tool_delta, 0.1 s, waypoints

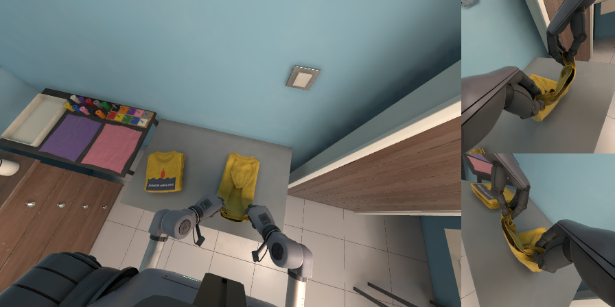R 83 716 -15, -15 99 0, -34 -6 94, 0, tips 17 48 120, 22 61 126, 5 61 126, -11 54 122, -30 54 109. L -55 716 17, 13 99 -7, -71 5 -70, 0, tips 16 -46 121, 22 -60 126, 5 -58 126, -11 -51 121, -29 -52 110. Base. Camera 915, 0 93 36, 100 0 0

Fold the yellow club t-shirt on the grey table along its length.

R489519499499501498500t504525485i498478491m500486494r500501499l500501500 L488482498502501503500t504471483i498524489m500511494r500500500l500500500 B500500500
